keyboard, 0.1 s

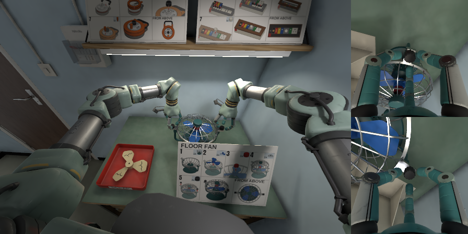R 280 493 490, 0 100 0, 100 0 6, 36, tips 0 -26 146, 23 13 146, -23 13 146. L -19 493 505, 0 100 0, -68 0 74, 36, tips 0 26 147, 22 -13 147, -23 -13 146. Base. Head 13 41. Camera 1541, 0 66 75, 100 0 0

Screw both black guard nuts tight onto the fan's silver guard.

R> q12 L> q12 x1
